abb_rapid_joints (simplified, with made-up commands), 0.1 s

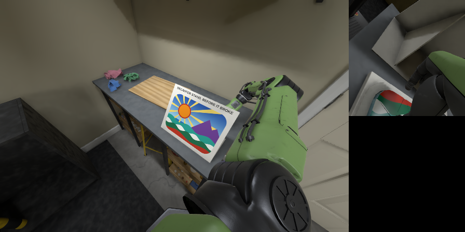R joints -63 101 42 87 12, 313 -631 62, 33 4 -94, -3 100 3, 31, tips 15 16 124, 16 79 126, 7 44 74, -10 40 66. Torso joints 661. Base. Head -40 45. Camera 124 -71 600, 54 -44 -72, -64 -77 0
MoveAbsJ [-62.6,101.0,42.5,86.7,12.5], v10, fine, tool0;
g_MoveTo 30.6;
Set_thumb [15.3,15.5,124.5];
Set_index [15.5,78.7,125.8];
Set_middle [6.5,43.6,73.7];
Set_ring [-9.9,40.3,65.6];
Set_torso [661.1];
Set_base [0.0,0.0,0.0];
Set_head [-40.0,45.0];

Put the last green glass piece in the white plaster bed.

MoveAbsJ [-62.6,101.8,40.8,87.7,7.0], v80, fine, tool0;
g_MoveTo 47.0;
Set_thumb [15.4,4.4,124.4];
Set_index [15.6,89.6,125.7];
Set_middle [6.5,43.7,73.9];
Set_ring [-9.9,40.4,66.1];
Set_base [0.1,0.0,0.0];
Set_head [-39.8,45.0];
